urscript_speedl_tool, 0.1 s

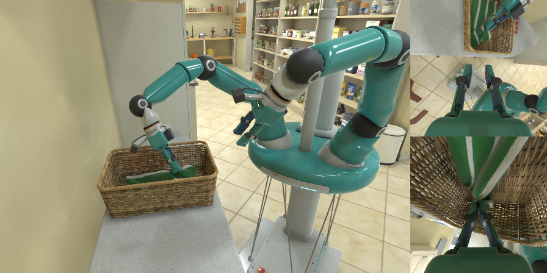R -110 446 691, 45 86 -26, 3 27 96, 3. L 90 283 588, -48 82 32, -13 -43 89, 28. Camera 1426, -1 43 90, 100 3 0

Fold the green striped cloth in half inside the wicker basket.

speedl(in_tool([-0.022, -0.027, -0.038, 0.13, 0.10, 0.10]), a=5) # right
rq_move(241) # right
speedl(in_tool([0.000, 0.000, 0.000, 0.00, 0.00, 0.00]), a=5) # left
rq_move(181) # left
